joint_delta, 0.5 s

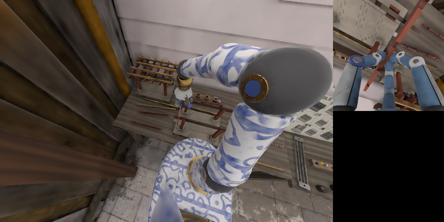R joints -19 14 15 118 -9 50 -51, 382 189 256, 1 -6 -100, 0 100 -6, 5, tips 0 -14 146, 8 6 145, -6 5 145. Torso joints 577. Base. Camera 3 170 824, 47 14 -87, 29 -96 0

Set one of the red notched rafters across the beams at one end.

R491534496494482491517495t500506497i495496497m506495496 B500500500
